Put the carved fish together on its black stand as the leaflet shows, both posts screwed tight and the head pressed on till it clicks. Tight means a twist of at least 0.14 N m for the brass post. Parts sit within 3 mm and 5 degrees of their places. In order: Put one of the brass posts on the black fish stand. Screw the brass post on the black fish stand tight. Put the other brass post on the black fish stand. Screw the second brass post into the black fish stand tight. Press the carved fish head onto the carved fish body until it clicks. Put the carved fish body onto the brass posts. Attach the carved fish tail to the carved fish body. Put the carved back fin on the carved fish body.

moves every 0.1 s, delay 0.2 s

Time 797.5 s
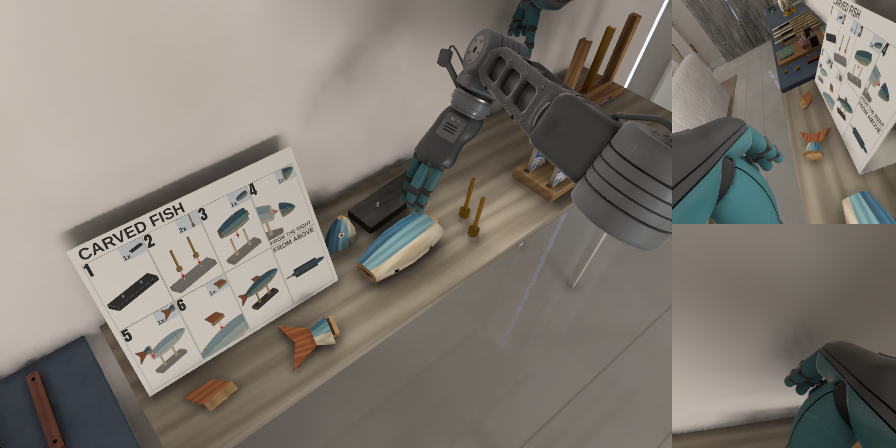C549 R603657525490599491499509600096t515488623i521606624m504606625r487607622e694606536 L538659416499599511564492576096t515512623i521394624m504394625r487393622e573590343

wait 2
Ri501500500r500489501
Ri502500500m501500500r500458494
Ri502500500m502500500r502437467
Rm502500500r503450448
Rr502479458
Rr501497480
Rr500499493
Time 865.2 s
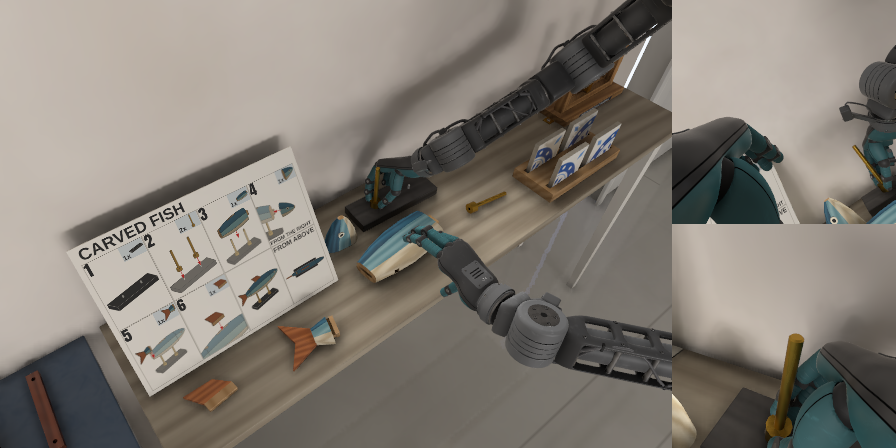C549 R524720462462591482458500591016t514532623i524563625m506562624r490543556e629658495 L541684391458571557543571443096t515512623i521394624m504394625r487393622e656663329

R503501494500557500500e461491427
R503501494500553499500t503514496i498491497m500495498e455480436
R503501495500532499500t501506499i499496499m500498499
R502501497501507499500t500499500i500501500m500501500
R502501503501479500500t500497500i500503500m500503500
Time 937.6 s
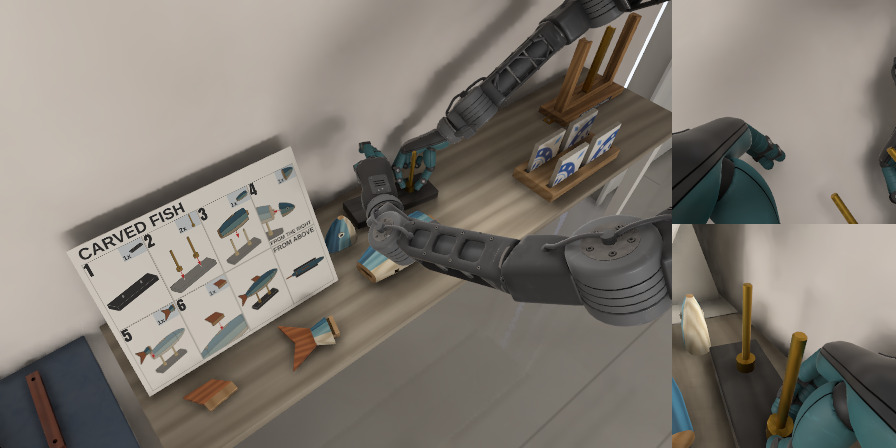C549 R544720475488591460404500529017t515532623i523564624m506564624r490540561e641633531 L518685445487570570515571431096t515512623i524394624m506394625r490460566e579623341

R500500499500507500500t502517495r500501497
R502501497499524499500t503518494i499490497m500492497
R504501497499543499500t503520494i499490497m500491497r500501498e516536473
R505501496500552500500e509539461
R505501496501554501500r500501499e499536451
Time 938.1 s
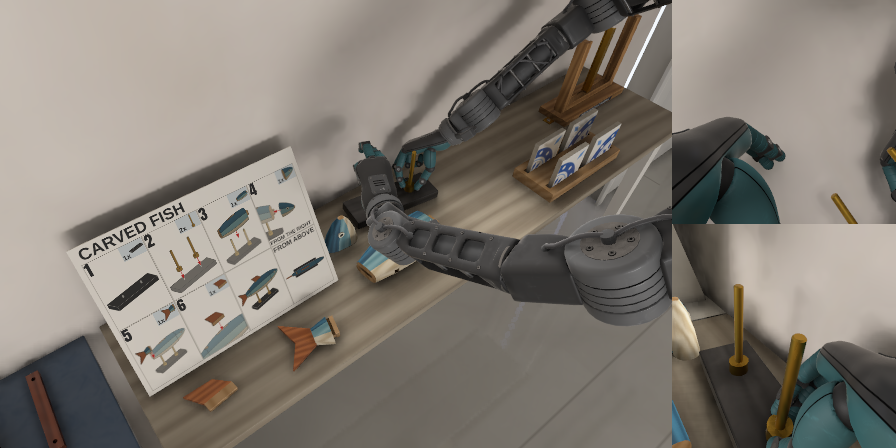C549 R544719475479591463414501551017t514532623i523564625m506563624r490541557e646641525 L518685445487570570515571431096t515512623i524394624m506394625r490460566e579623341

R505501496500555500500e489532443
R504501496500555500500e481525437
R503501496500554500500e473516434
R503501496500550499500t502514495i499492497m500493497e470506438
R503501497501530499500t501505498i500497499m500498499
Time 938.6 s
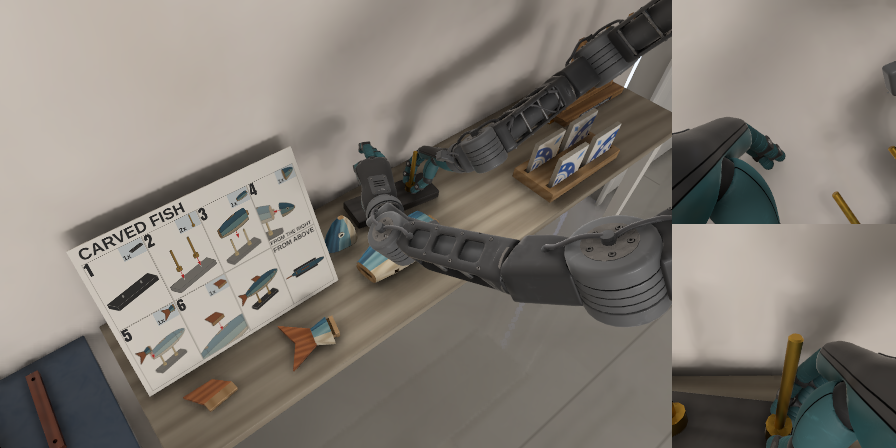C549 R545719475457590498497501600016t515532624i524564625m506563625r490543556e639656495 L518685445487570570515571431096t515512623i524394624m506394625r490460566e579623341

R502501499501505499500t500499500i500501500m500501500
R501501503500477500500t500497500i500503500m500503500
R500501505500457500500t500496500i500505500m500506500
R499500505501448500500t500493500i499506500m500508501r500498504e527487564
R497500504500446500500i499503500m500508501r500499505e521477565
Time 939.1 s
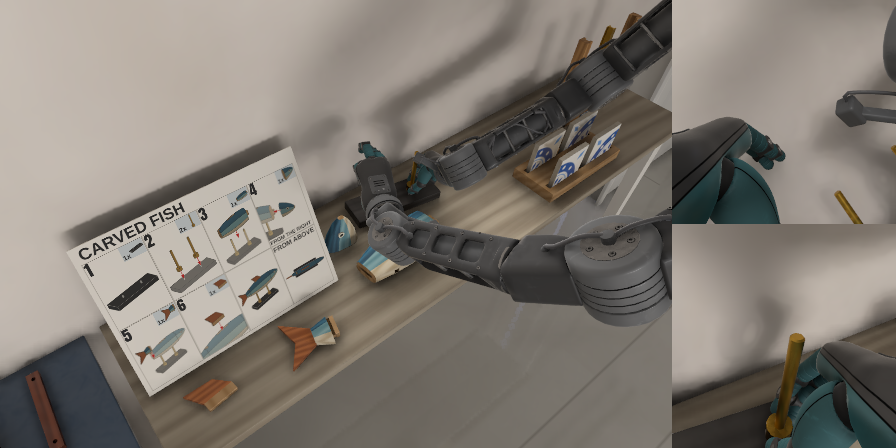C549 R546719474458591504510500600021t515529624i524566625m506564624r490543556e640656497 L518685445487570570515571431096t515512623i524394624m506394625r490460566e579623341

R497500504500445500500m500507501r500499505e515470560
R497500503499445500500t500504500i500496500m500499501r500499507e507465553
R496500502499445500500m500492501
R496500501499450500500i500496500
R498499501499471500500t500500501i500496500m500497501
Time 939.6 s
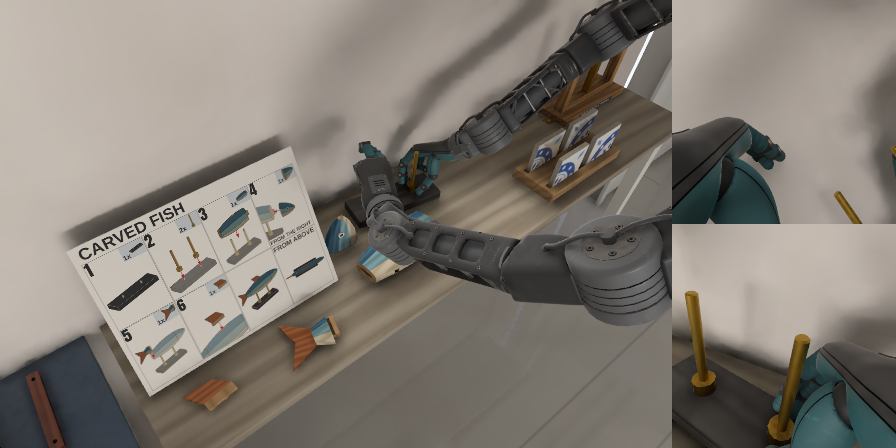C549 R545720475474591468422500562028t515526624i523568625m506569624r490540564e646641526 L518685445487570570515571431096t515512623i524394624m506394625r490460566e580623341

R500499501499495500500t500498500i500496500m500499501
R503501498499521500500t500503500i500499500m500499500e511518489
R504501497500542500500t500512497i500496499m500494498r500500498
R505501496500552500500t501519495i499493498m500491497r500500497e509539459
R505501496500555501500t502521493i499491497m499488495e498536450
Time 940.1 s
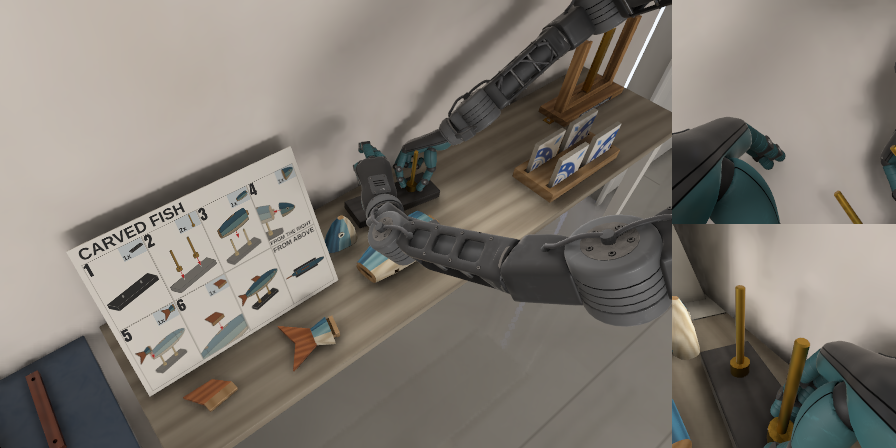C549 R545719475479591464414500551021t515528624i523564625m506563625r490540566e647642525 L518685445487570570515571431096t515512623i524394624m506394625r490460566e579623341

R504501496500555501500t502518494r500500497e488531442
R503501496500555500500t502520493i499492497m499486494r500500497e480525436
R502501495500554499500i499493498e472516433
R502501495500550499500t502515495i499495498m500490496e469506437
R503501495500530499500t500505499i500498500m500497499r500500501
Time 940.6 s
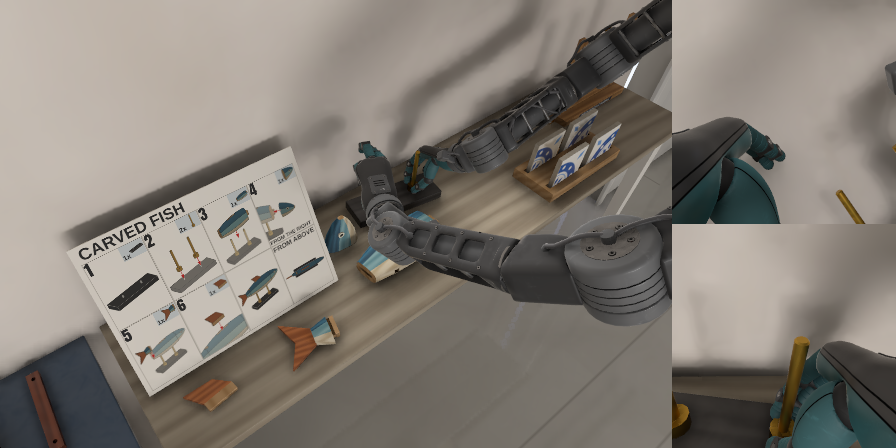C549 R545719475457590498497501600015t515531624i524560624m506563625r490540561e640657494 L518685445487570570515571431096t515512623i524394624m506394625r490460566e579623341

R502501497501505500500t500499500i500501500m500501500
R500501503501478500500t500497500i500503500m499503500
R499501505500457500500t500495500i500505500m499505500e526496553
R499500505500448500500t499494500i500507500m500507500r500500502e528488566
R498500505500446500500t499494500i500505501m501508501r500500503e522479565
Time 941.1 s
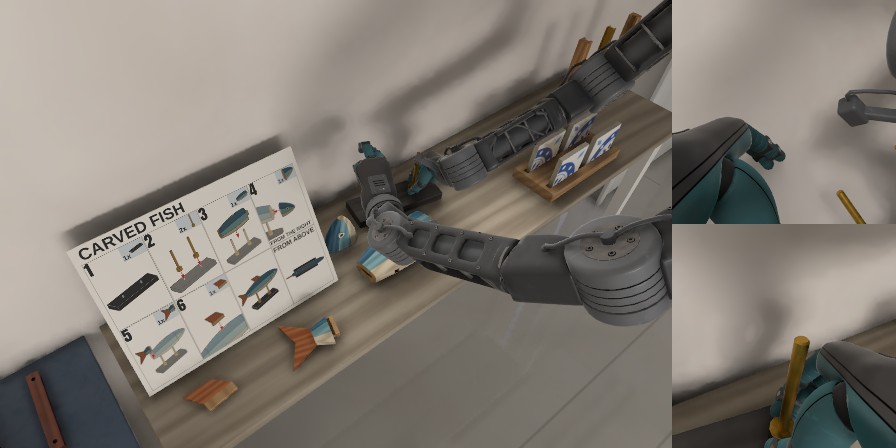C549 R546719474458591504510500599020t516528624i524563624m506564624r490540562e641656496 L518685445487570570515571431096t515512623i524394624m506394625r490460566e580623341

R497500503500446500500i500503501m501506501r500500503e516471560
R496500503500446500500t500499501i500502501r500500502
R496500502499446499500t500501500i500501500
R496500501499449499500m500502502r500500501e483459536
R497499502499468501500t500501500e483470521
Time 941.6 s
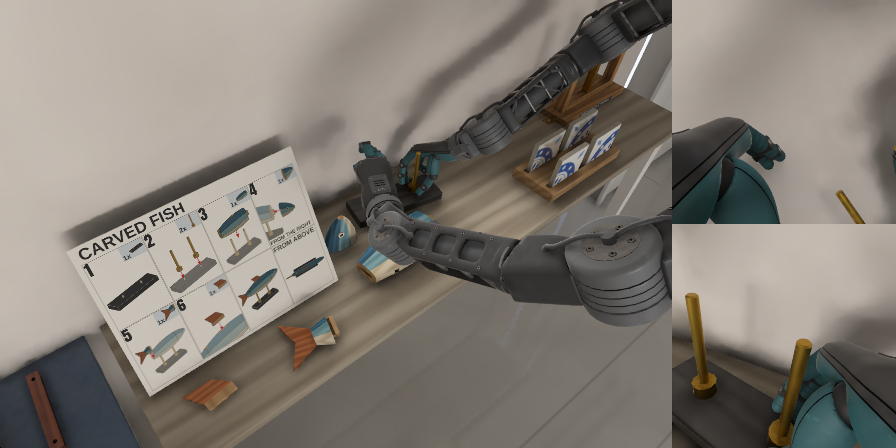C549 R545720475474591468422500563034t515522624i524570626m507571624r490540565e647642525 L518685445486570570515571431096t515512623i524394624m506394625r490460566e580623341

R498499502499488501500
hold
hold
R501501500i500497500m500496500
R503501500t500506499i500498500m500497499
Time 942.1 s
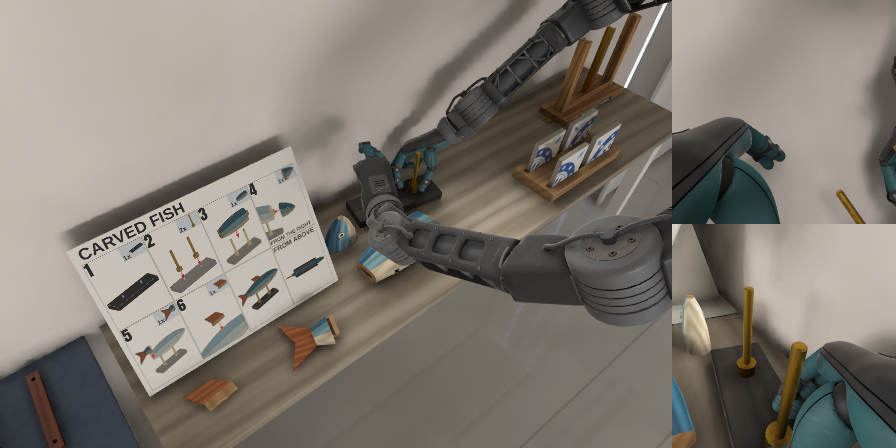C549 R544719475488591460404500529034t515522625i524570625m507572626r490540566e642634531 L518685445487570570515571431096t515512623i524394624m506394625r490460566e580623341

Rt501513498i499495499m499493498r500500498
Rt502521495i499491498m499490497r500500497
Rt502521493i499490497m499490496r500500497
Rt501519494i499492498m500492498r500500497
Ri499491498m500492498r500500497
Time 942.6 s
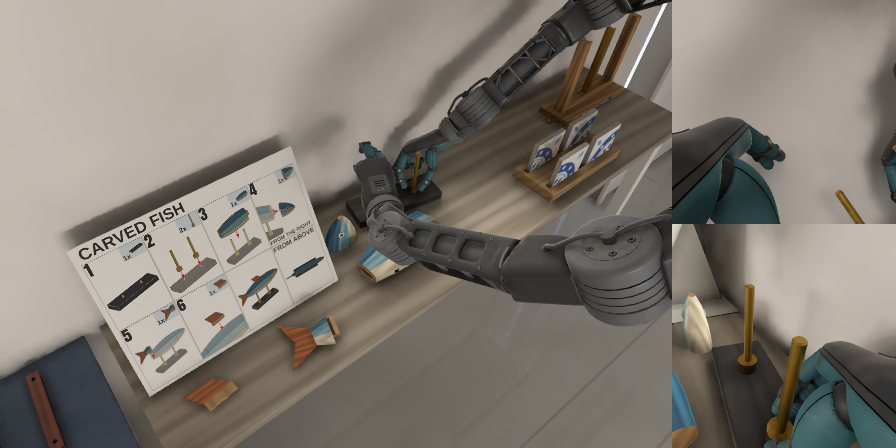C549 R546720475488591460404500529018t516532623i523564624m506565624r490540564e643634531 L518685445487570570515571431096t515512623i524394624m506394625r490460566e580623341

Rr500500497
R499499500500502500500t502519493i499491497m500491497r500501497
R500500500500507500500t502520493r500501497
R501500498499524500500
R503500497499543500500r500501498e517537470
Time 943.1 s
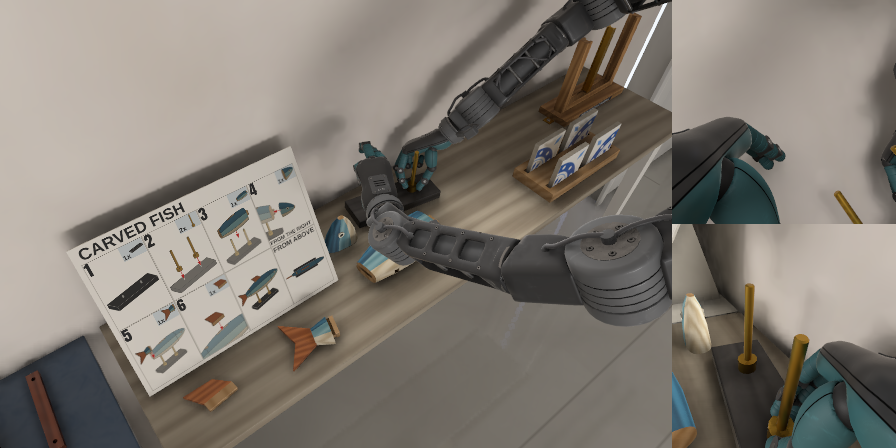C549 R545720475487591460405500531016t515532623i523562624m506564624r490541559e644635530 L518685445487570570515571431096t515512623i524394624m506394625r490460566e580623341

R504500496500553500500
R503500496500555500500e497537448
R502500496500555500500t503519493m499490496r500501499e486531441
R501501496501555500500e477523435
R500501496501555500500e470514432
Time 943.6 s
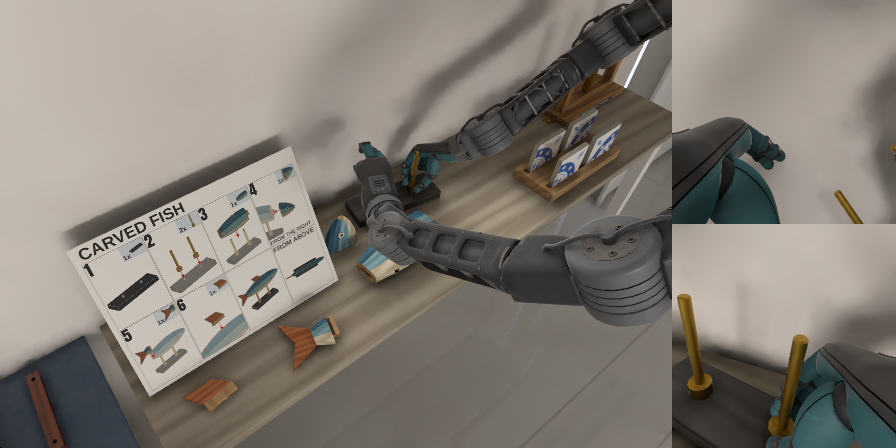C549 R546719475462591482459501591016t515532623i524562624m506564624r490542557e646654507 L518685445487570570515571431096t515512623i524394624m506394625r490460566e579623341

R500500496500551500500t502515495i499494498m500493497e467504436
R501500496500530499500t501505499i500498500m500498500
R501500498501505499500t500499500i500501500m500501500
R500500504501477500500t500497500i500503500m500503500
R499501505500457500500t500496500i500504500m500504500e528498554
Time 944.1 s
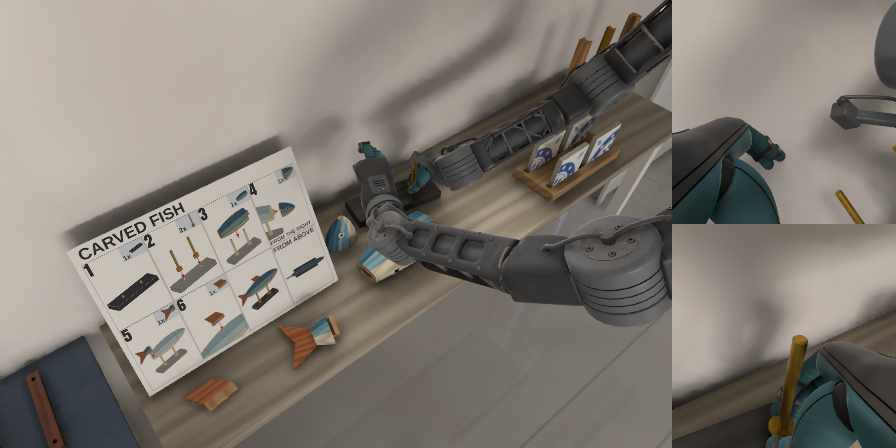C549 R546719474460591513532500595018t515531624i524563625m506565624r490543556e635657484 L517685445486570570515571431096t515512623i524394624m506394625r490460566e579623341

R500500505500448500500i500503500e529489566
R499500504500445500500e525480566
R498500504500445500500e517472562
R497500503500445500500t500504500i500498501m500497501r500497510e507466555
R496500502499446500500t500499501
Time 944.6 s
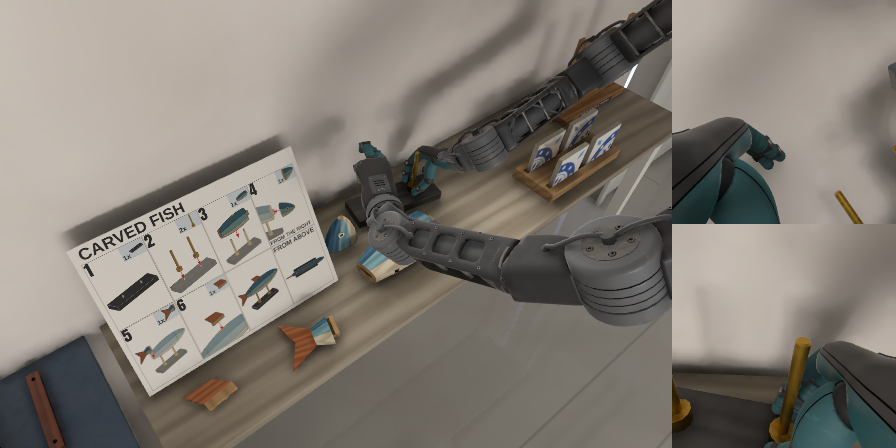C549 R545720475465591477445500583026t515526624i524567625m506568624r490543556e647650515 L518685445487570570515571431096t515512623i524394624m506394625r490460566e579623341

R497500502499450499500i500497500m500497501
R498499504499469500500t499501500i500499500m500502501
R499499503499493501500t500509498i500497499m500500501
R502501498499520500500t500517495i499494498m500495498r500501498e511516488
R504501497499541500500t502523493i499490497m500491496r500500497
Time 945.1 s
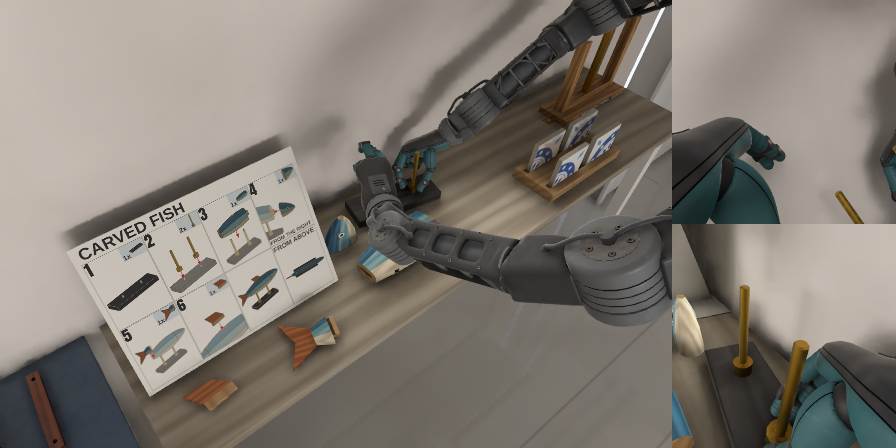C549 R544719475487591460405500531025t516525625i524564625m506565625r490540566e644636529 L518685445486570570515571431096t515512623i524394624m506394625r490460566e579623341

R503501497500552500500t503521493m500491496e510540458
R503500497500555500500i499492497r500500497
R502500496500556500500m499490497r500500497e488532440
R502500496500556500500e478524435
R501500495501555500500i498492498r500501497e470514432
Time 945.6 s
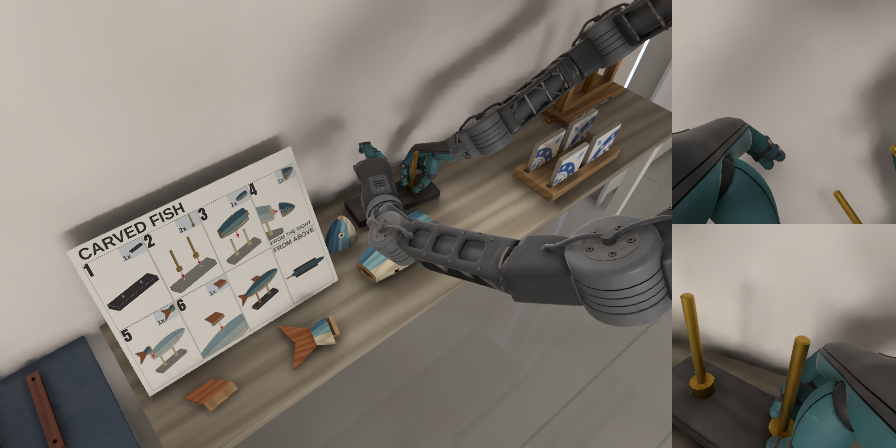C549 R545719475462591481456501590016t515531623i524561624m507564624r490540562e647654507 L518685445487570570515571431096t515512623i524394624m506394625r490460566e579623341

R502501495501552500500t502516495i499493498m500492497r500501498e466504434
R502501495500533500500t501506498i500497499m500497499r501500500
R502500497500508499500t500499500i500501500m500501500r500499502
R501500502500480499500t500497500i500503500m500503500
R500501505500459500500t500496500i500505500m500505500
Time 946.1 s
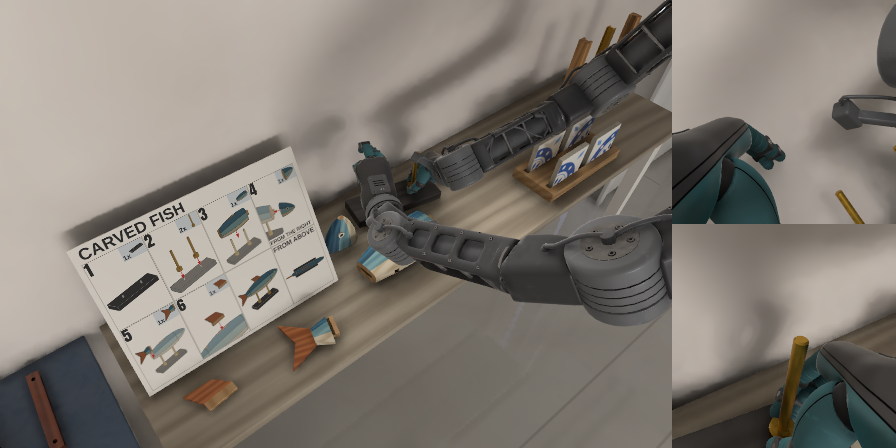C549 R545719474460591513532500595018t515530624i524562624m506565625r490540560e635657483 L517685445486570570515571431096t515512623i524394624m506394625r490460566e579623341

R500500506500448500500e530491565
R499500505500446500500t500498500i500502500e524480568
R497500504500445500500m500503501e516473563
R496500503500445500500e508467556
R496500502499447500500e497463547
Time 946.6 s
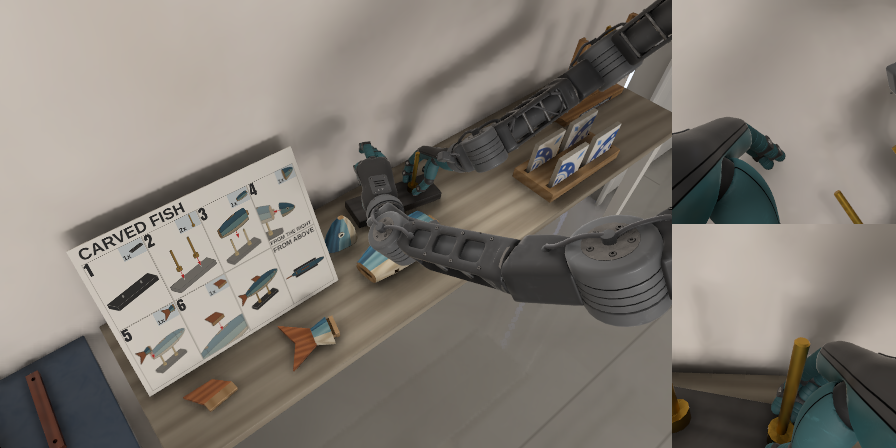C549 R545720475465591478446500584027t515525624i524566624m506568624r490540561e648651514 L518685445487570570515571431096t515512623i524394624m506394625r490460566e580623341

R496500502499450500500e484459538
R497499503499465501500
Rm500503502
R499499500499497500500m500501501
Rm500499500
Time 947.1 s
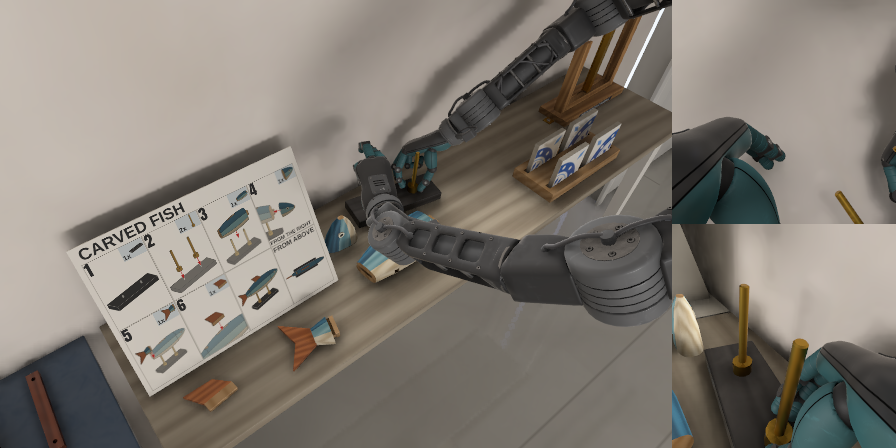C549 R545720475487591460404500529029t515524624i524566624m506570625r490540561e644635530 L518685445486570570515571431096t515512623i524394624m506394625r490460566e579623341

hold
Rt500502500
hold
hold
Rt500502499
hold
Rt499503499
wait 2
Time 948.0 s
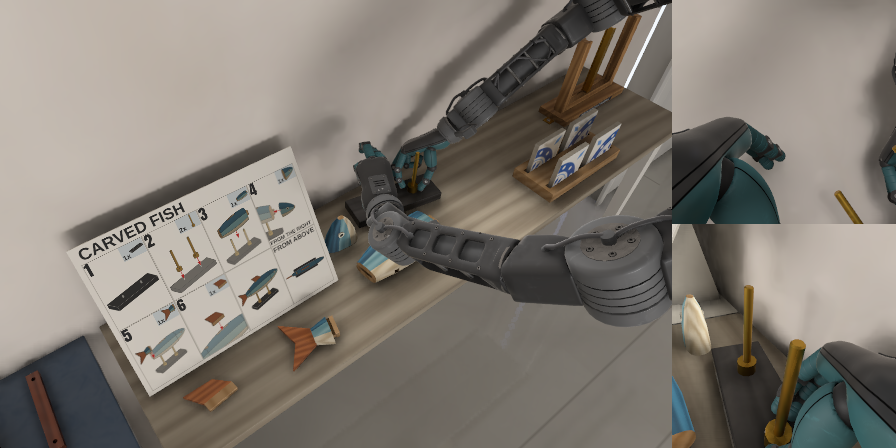C549 R544719475488591460404500529028t514525624i524566624m506569625r490540561e643635530 L518685445487570570515571431096t515512623i524394624m506394625r490460566e579623341

Rt501500500i500502501r500500505
R500500500t501505499i499500500m500498499r500500504
Rt502512498i499496499m500494498r500501501
Rt502520495i499491498m499491497r500500497
Rt502520494i499492498m499492497r500500497
Rt502517495i499491498m500492498r500500497
Rr500501497
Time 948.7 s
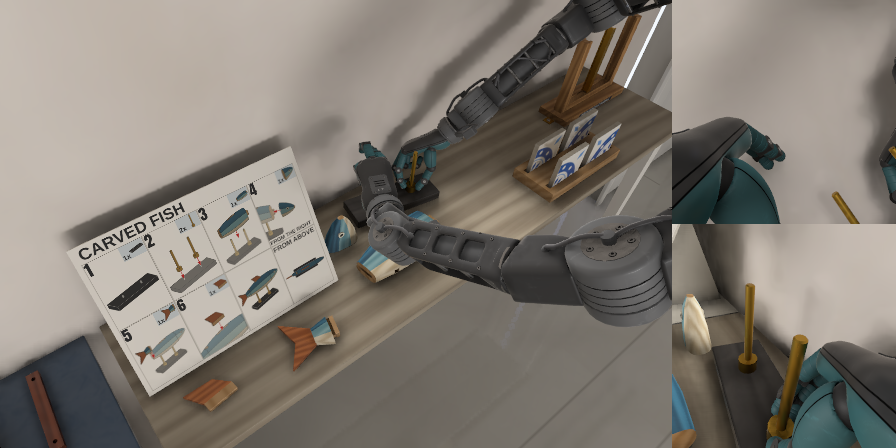C549 R545720475488591460404500529017t515532623i523564624m506564623r490540562e643635530 L518685445487570570515571431096t515512623i524394624m506394625r490460566e579623341

Rt502517495i499491498m500492498
R500499500500502500500t502519494i499490497m500491497r500501497
R500500499500507500500
R502501497500524500500i498490497r500501498
R503500497499542500500e518536469
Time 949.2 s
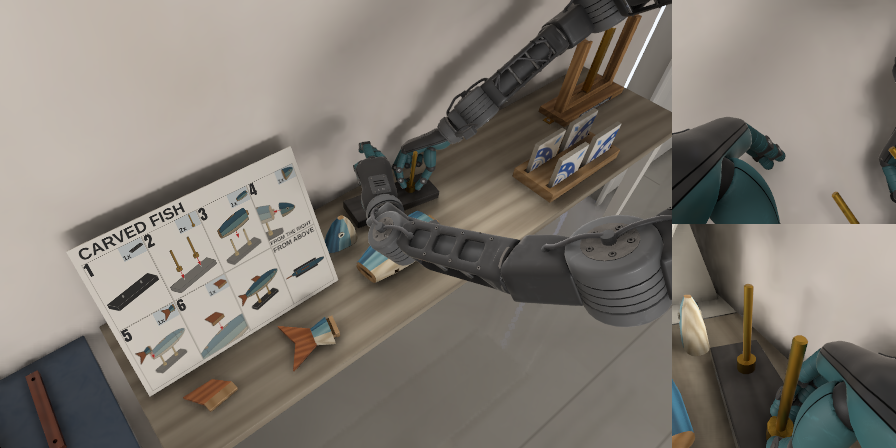C549 R544719475484591461407500537016t514532623i524563625m507563624r490542557e645636529 L518685445487570570515571431096t515512623i524394624m506394625r490460566e579623341

R504501496499551500500
R503501497500553500500e499536449
R503501497501554500500
R503501496501554500500t505519494r500501499e479523436
R502501496500554500500e471512434
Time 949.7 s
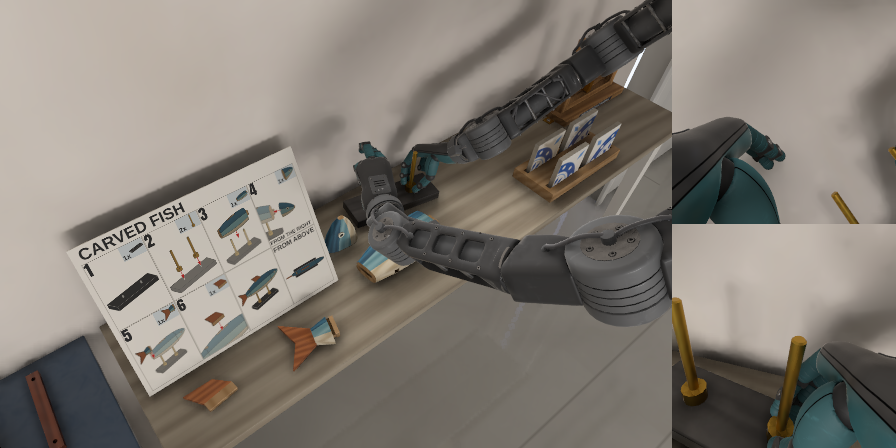C549 R545719475460591485466501594016t514532623i524563625m507564624r490542556e647655506 L518685445487570570515571431096t515512623i524394624m506394625r490460566e579623341

R501501496500550500500t503514496i499492498m499493498e467503438
R502500497501530499500t500505498i500498499m500498499r500499500
R502500499501505499500t499499500i500501500m500501500r500499501
R501501504501478500500t499497500i500503500m501503500
R500501505500458500500t499496500i500505500m500505500
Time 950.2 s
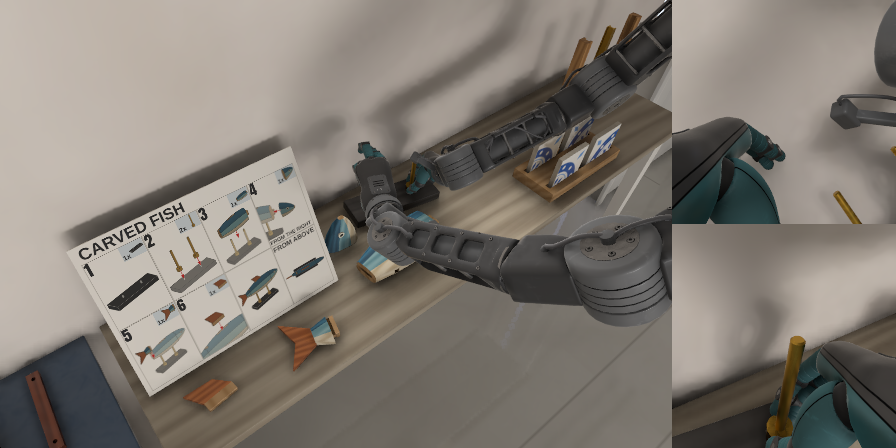C549 R545719474460591512528500596019t515530624i524564625m507564624r490542556e636658484 L517685445486570570515571431096t515512623i524394624m506394625r490460566e579623341

R500500505500448500500i500504500e529490565
R499499504500446500500m500502500e523480567
R498500503500446500500e515472561
R497500502500447500500t501504500i499496500m500497501r500498510
R497499502499448500500
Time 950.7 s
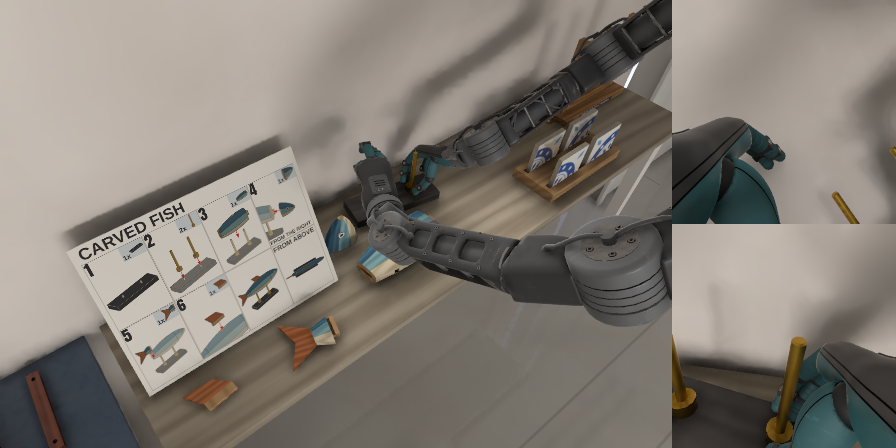C549 R544720475466591477443500582027t514526624i524569625m507568624r490542556e649651514 L518685445487570570515571431096t515512623i524394624m506394625r490460566e579623341

R497499502499451500500t501499500i500496500m500497501e482459539
R498499503499469500500t500498500i500497500m500497501r500500502
R499499503499492500500t501506499m500499500r500500499
R503501497499517500500t501517496i499495498m499495497r500500497
R504501497500539500500t502524493i499491497m499492496e519535471
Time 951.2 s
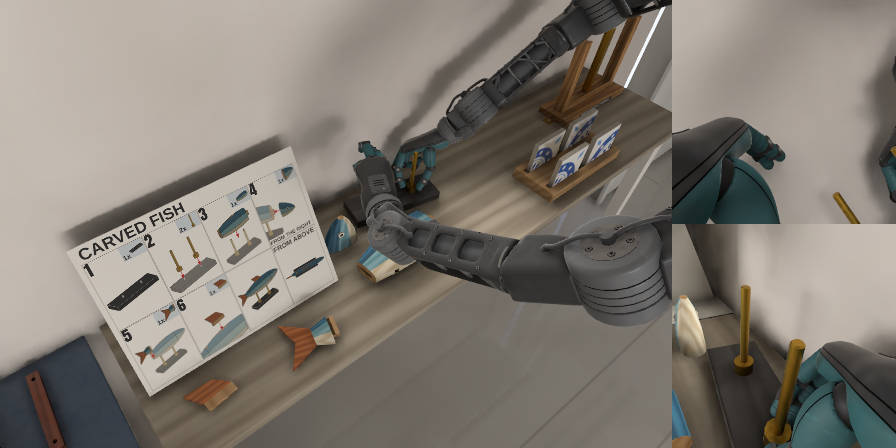C549 R544719475487591460405500532022t515527624i524563625m507564625r490540566e644636529 L517685445486570570515571431096t515512623i524394624m506394625r490460566e579623341

R503501497500551500500r500500497e513540457
R502500497500554501500i498489497m500491497r500500497
R502500497500554501500t504519494e491532441
R501501497500554500500t505518494r500500497
R501501497500554500500i498489496
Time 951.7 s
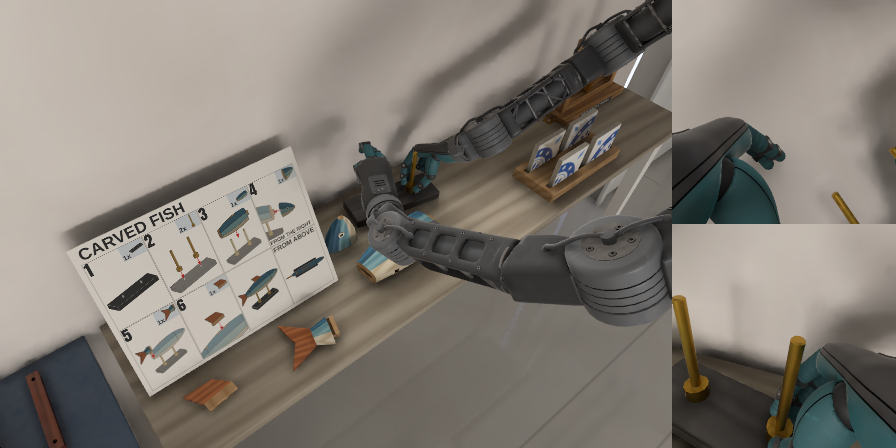C549 R545719475461591483462501593016t513532623i524563625m506563625r490540561e648655507 L518685445487570570515571431096t515512623i524394624m506394625r490460566e579623341

R501501496501552500500t504516495i499491497m499492497e466504436
R501501497501534499500t501507498i499496499m500497499
R501500499501510499500t499500500i500501500m500501500r500500502
R501501503500483500500t500497500i500503500m500503500
R500501504500461500500t500496500i500504500m500505500r500500501
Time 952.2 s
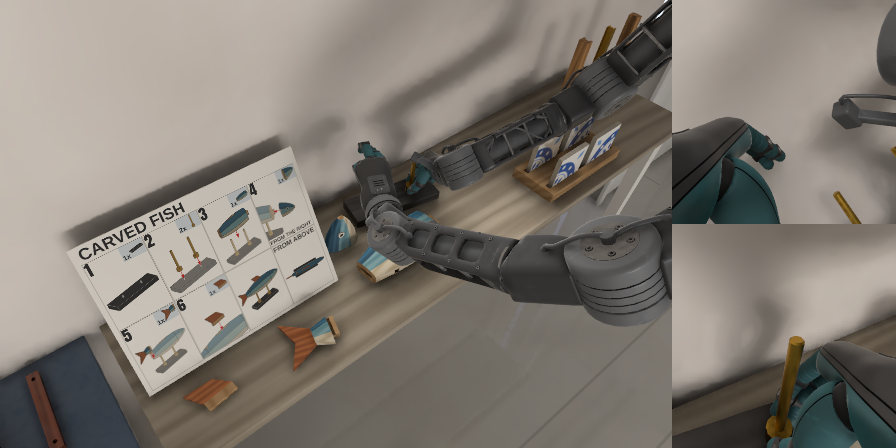C549 R545719474460591512529500596018t514530624i524564625m506563625r490540559e637658483 L517685445486570570515571431096t515512623i524394624m506394625r490460566e580623341

R500500505500450500500t500494500i500506500m500507501r500500502e530492563
R499499504500447500500t501494500i500504500m500508501r500500503e524482567
R497499504500446500500t501497500m500507501r500500504e517474563
R497500502500446500500m500505501r500500503e508468556
R497500502499448500500m500503501
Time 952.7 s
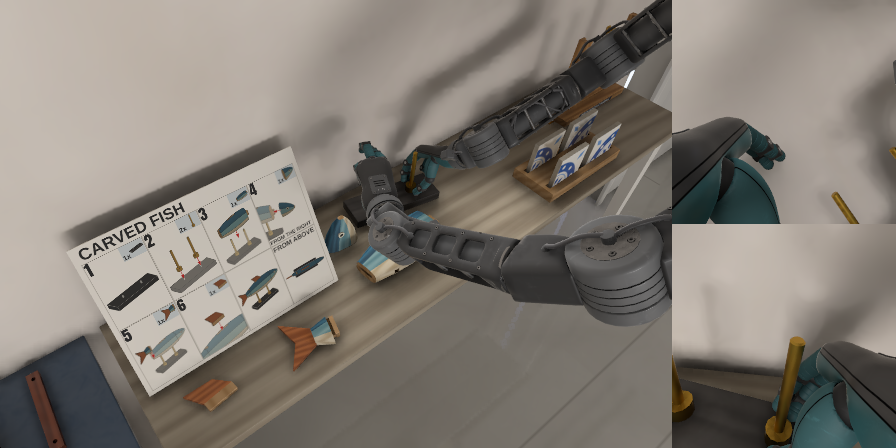C549 R545719475465591478447500585032t514523624i524570625m506571624r490540564e649652512 L518685445487570570515571431096t515512623i524394624m506394625r490460566e580623341

R497500501499450500500r500500501
R497499502499464501500
R498499502499483501500t501500501m500501502
Rm500499501
Rm500497500
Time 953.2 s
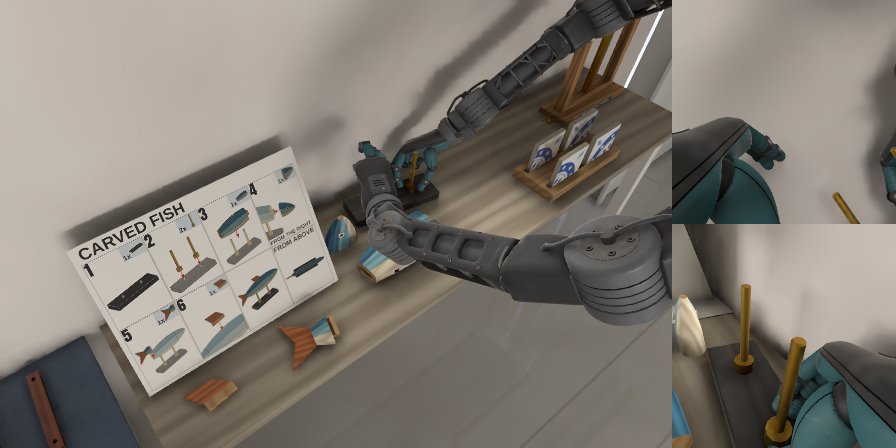C549 R544719475488591460404500528033t515523624i524570625m506573626r490540566e645637529 L518685445486570570515571431096t515512623i524394624m506394625r490460566e580623341

hold
R499501500
R498500500t500502499i500499500m500497499
R498500500t500511500i500489500m500489500
Rt500510498i499496499m500496499r500500499
R499500500t502521494i499492498m500493497r500500497
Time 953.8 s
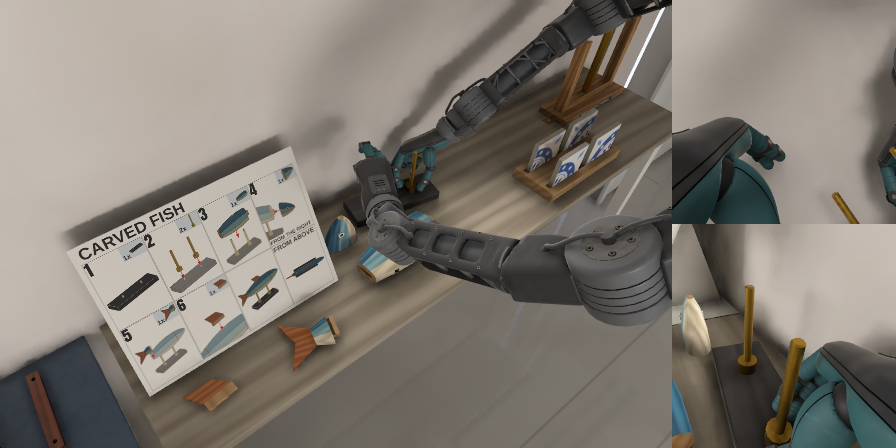C549 R544719475488591460404500528029t515525624i524569625m506569625r490540566e644637529 L518685445487570570515571431096t515512623i524394624m506394625r490460566e580623341

Rt504531487i498490496m499490494
Rt504529487i498486495m499487494r500500497
Rt504530487i498483494m499484493r500500497
R500499499500509500500t504530487m499483493e504506496
R501500499500523499500r500501497
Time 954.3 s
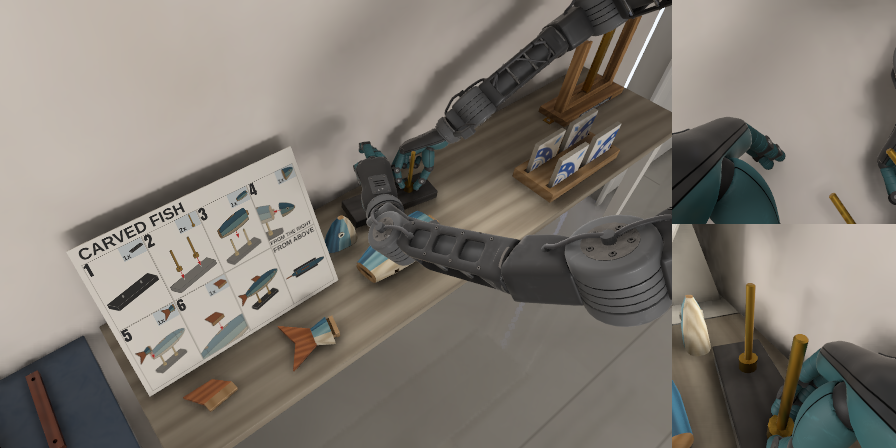C549 R544720475488591460404500528016t515533623i523564625m506564624r490540562e644637529 L518685445487570570515571431096t515512623i524394624m506394625r490460566e580623341

R502501498499532500500r500501497
R503502498500537500500
R503502499500534500500t506531486r500501498
R503503499500526500500e500517476
R503503499500522500500
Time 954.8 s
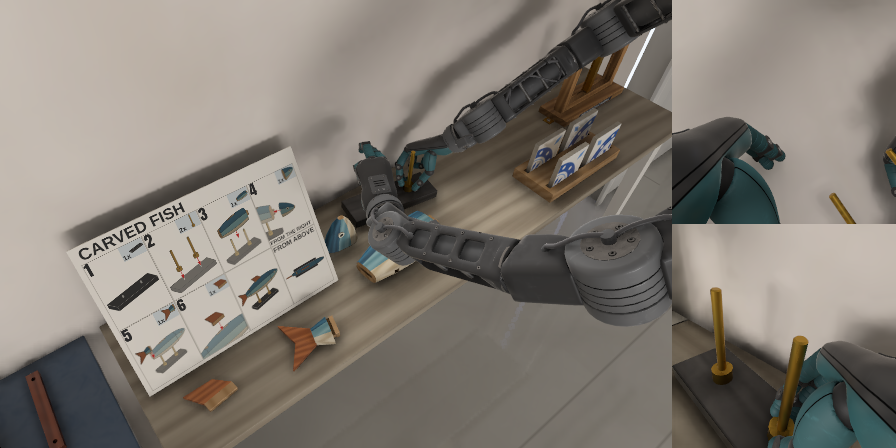C549 R543719475470591470429500570016t513532623i524563624m505564625r490541558e650650516 L518685445487570570515571431096t515512623i524394624m506394625r490460566e579623341

R503504499500523499500t507531486r500501499
R503504498500524499500
R504504498500524499500
R504504499500524499500
R504505499500524499500t510530487i497484494m500483492e487507472
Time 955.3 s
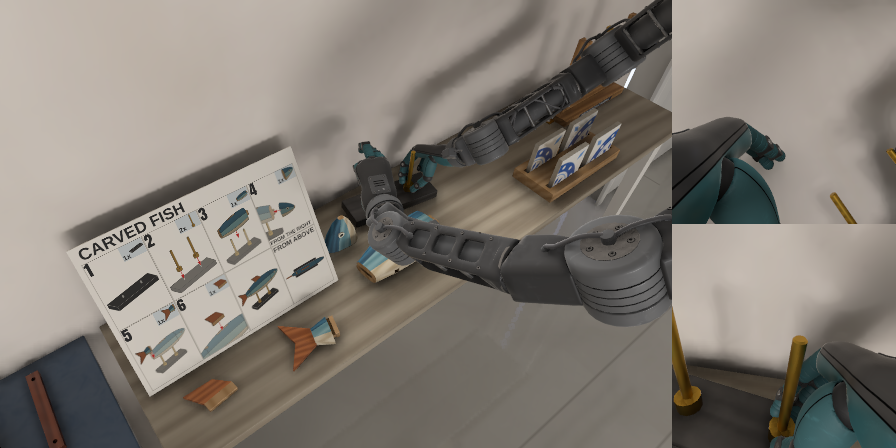C549 R543719475459590485465500594015t511533623i524562624m505564625r490543556e648656503 L517685445486570570515571431096t515512623i524394624m506394625r490460566e579623341

R504505499500524499500
R504505499500524499500t512530487
R504504498500524498500
R504504498500524498500
R504505499500518499500t514530487m499481491
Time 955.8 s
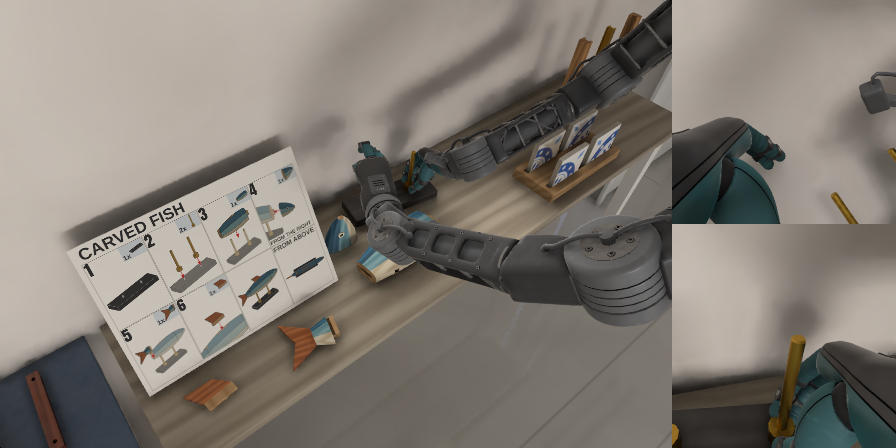C549 R544719475457590505512500599015t510533623i525562625m506565625r490543556e640659488 L517685445486570570515571431096t515512623i524394624m506394625r490460566e579623341

hold
R504504499
R504504499499501499500
R503504499
Rt510526489i497489495m499484493
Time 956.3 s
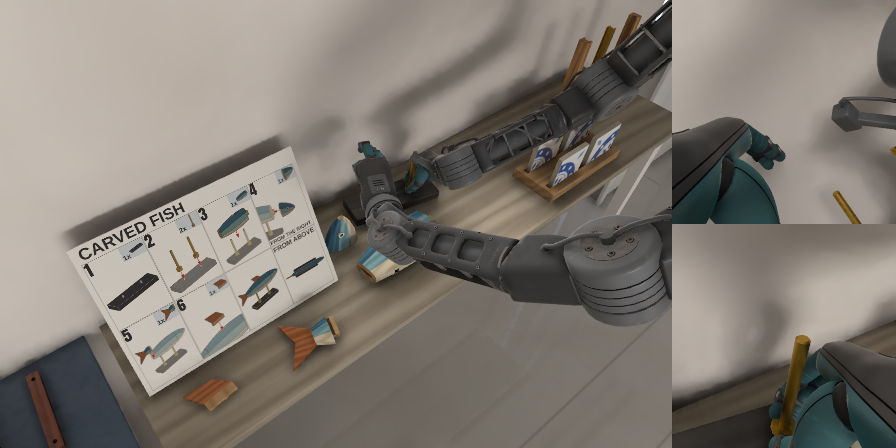C549 R544719475459590512527499596014t513533623i524560624m507565624r490543556e637658482 L517685445486570570515571431096t515512623i524394624m506394625r490460566e579623341

R503503499500498500500t504511497i499495499m499493498
R503502500500494500500t500499500i500501500m500501500
R503501500499491499500t500497500i500503500m500503500
R502500500499491499500t500496500i500504500m500504500
R501500500500494500500t501491500i500509500m500509500r500499504
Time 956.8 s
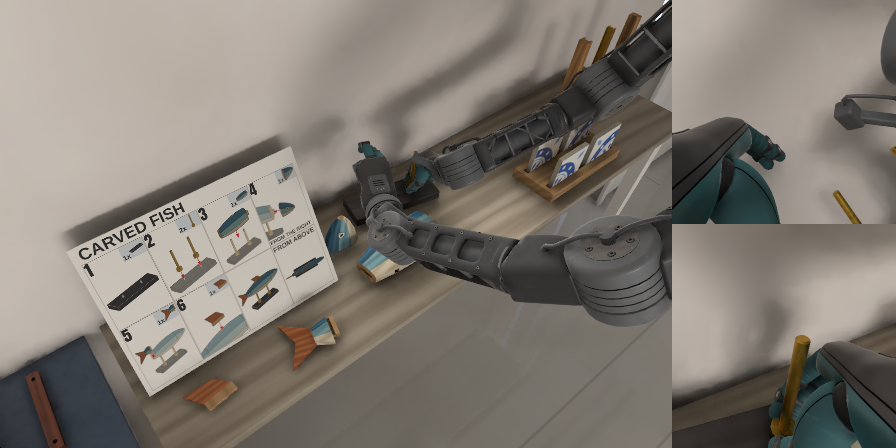C549 R544719475458590510521499598018t513531624i525561625m507566625r490543556e639659485 L518685445487570570515571431096t515512623i524394624m506394625r490460566e579623341

R500500500500497500500t501490501i499510501r500498506
Rt502494501i499506501m500502501r500498507
R500500500r500499505
Rr500499504
Rm499499500
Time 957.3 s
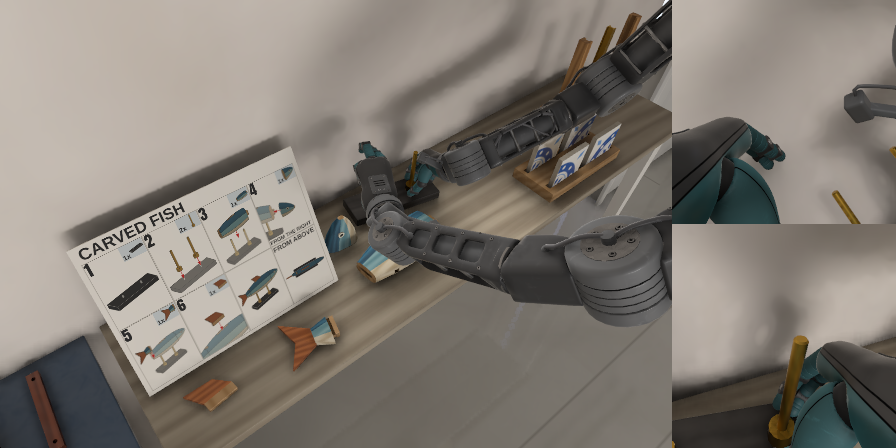C549 R544719475458591506514500599037t515521624i524572626m507574625r490541563e640659487 L518685445487570570515571431096t515512623i524394624m506394625r490460566e579623341

R501501499
R502502499
hold
Rm500499500
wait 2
Re496497506
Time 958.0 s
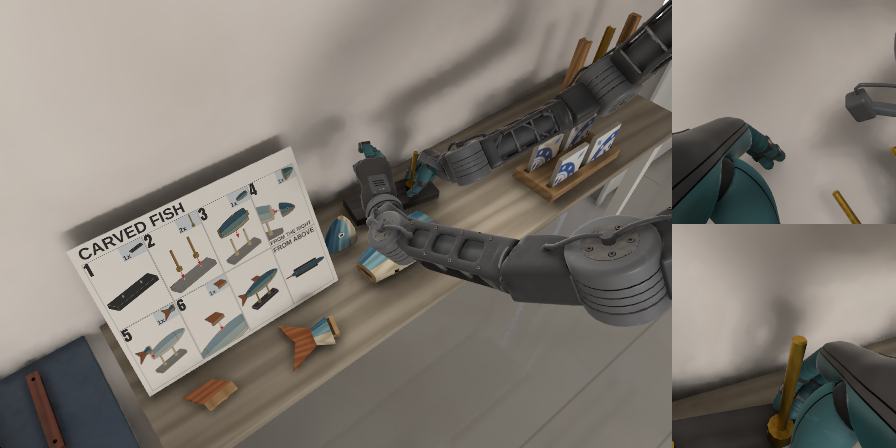C549 R545719475458591506514500599036t515521624i524572626m507572625r490540566e641659487 L518685445487570570515571431096t515512623i524394624m506394625r490460566e579623341

Re490493514
R500501500m499499500e486489518
Re484488518
Re484487517
Re484486516
Re484485515
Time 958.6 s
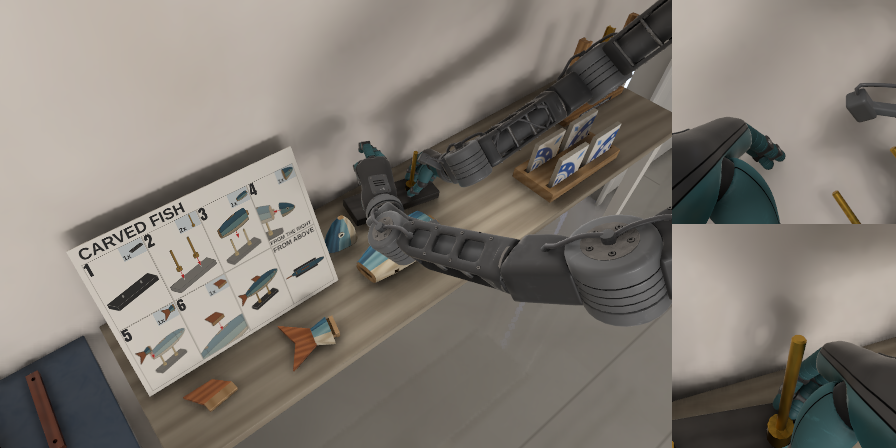C549 R545719475458591506514499599036t515521624i524572626m506572625r490540566e634654495 L518685445486570570515571431096t515512623i524394624m506394625r490460566e580623341

hold
Rm500500501e495496504
R501501499
Rm500501501
hold
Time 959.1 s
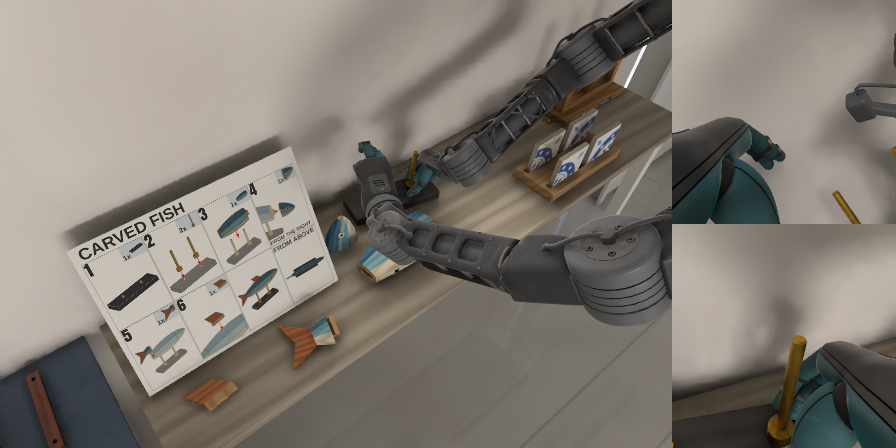C549 R545719475458591506514499599036t515521624i524572626m506572625r490540566e629649500 L518685445487570570515571431096t515512623i524394624m506394625r490460566e579623341

Rt500501500i500499500m499500500
R500501501500489500500
R500501503500475500500
R500501506499466500500
R498501506499461500500e516480545
R497500505500458500500m501503502e513475544
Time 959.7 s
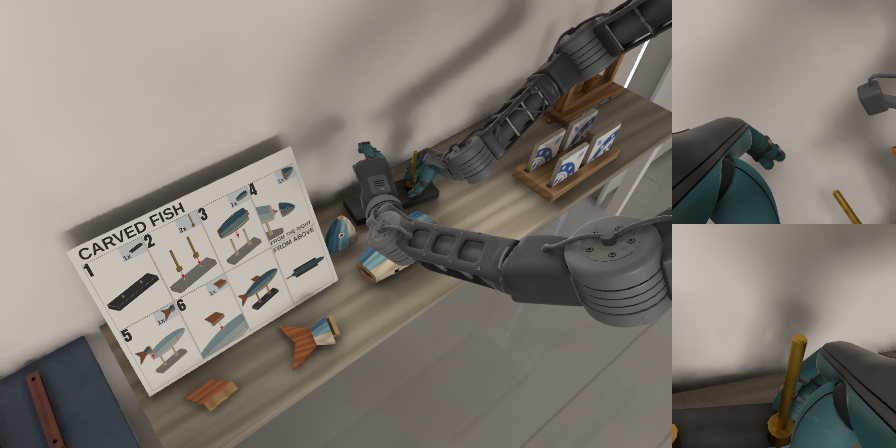C549 R545719475458591496490500600033t515522624i524571626m505570624r490540566e634647510 L518685445487570570515571431096t515512623i524394624m506394625r490460566e579623341

R497500504500458501500m501504502e512474539
R498500503499458501500m501504502e509474533
R498500501499458500500m500505502
R497500501500460500500m500505502
R497501500500465500500m500505502
